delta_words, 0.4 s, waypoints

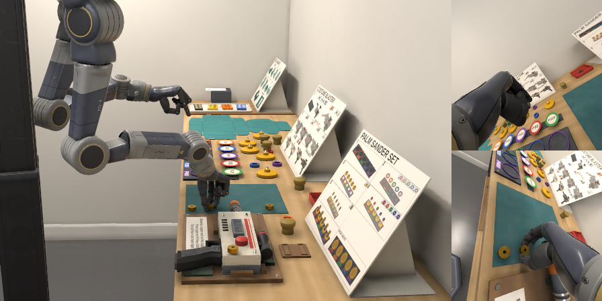R -40 606 1564, 0 100 0, 45 0 89, 17, tips 15 30 124, 24 63 126, 6 62 125, -10 40 64, -21 39 57. L -123 395 1850, 64 76 3, -76 65 -3, 0, tips 21 -44 80, 17 -48 125, 6 -44 74, -10 -40 66, -22 -39 59. Base. Camera 614, 0 27 96, 100 -1 0

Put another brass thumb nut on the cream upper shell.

R right 12 up 58 near 20 ccw 13 close 16t501509498i499494499m500494498r500500496l501500496 L right 0t500500501i500500500m500500500r500500500l500500500 B500500500
